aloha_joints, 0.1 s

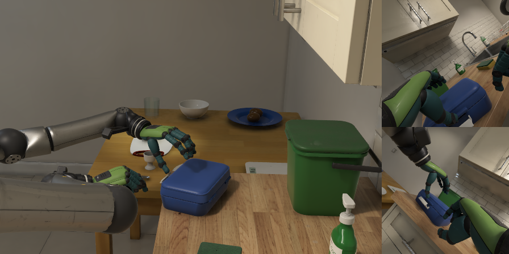R joints 70 -1 -106 87 -8 -103 108, 588 83 49, 69 -16 -70, 68 -16 71, 14, tips 15 26 125, 15 67 125, 6 44 74, -10 40 66, -21 39 60. L joints 56 19 -28 48 108 -66 -77, 720 105 101, 22 -63 -74, -25 70 -67, 82, tips 15 1 124, 21 -96 126, 4 -95 125, -12 -96 122, -27 -93 108. Camera 14 -967 683, 54 77 -35, 82 -57 2
[0.970, 0.332, -0.490, 0.831, 1.892, -1.154, -1.352, 0.85, 0.015, 0.001, 0.124, 0.021, -0.096, 0.126, 0.004, -0.095, 0.125, -0.012, -0.096, 0.122, -0.027, -0.093, 0.108, 1.224, -0.015, -1.844, 1.516, -0.138, -1.803, 1.884, 0.15, 0.015, 0.026, 0.125, 0.015, 0.067, 0.125, 0.006, 0.044, 0.074, -0.010, 0.040, 0.066, -0.021, 0.039, 0.060]

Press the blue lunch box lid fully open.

[0.971, 0.332, -0.490, 0.831, 1.891, -1.154, -1.351, 0.86, 0.015, 0.001, 0.125, 0.021, -0.095, 0.125, 0.004, -0.096, 0.125, -0.013, -0.096, 0.122, -0.028, -0.096, 0.106, 1.224, -0.015, -1.844, 1.516, -0.138, -1.803, 1.884, 0.14, 0.015, 0.026, 0.125, 0.015, 0.067, 0.126, 0.006, 0.044, 0.074, -0.010, 0.040, 0.067, -0.021, 0.039, 0.060]
